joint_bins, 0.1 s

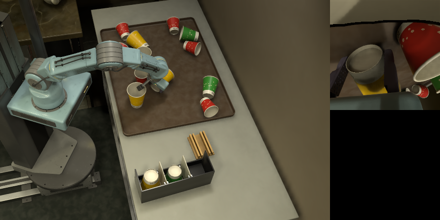R joints 3 51 38 103 -29 47 -48, 494 245 866, -22 23 -95, -93 24 28, 58. Torso joints 525. Base. Camera 831 -904 2335, -12 56 -82, 96 29 5

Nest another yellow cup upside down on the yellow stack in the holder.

129 122 130 126 128 138 125 204 128 128 128 128
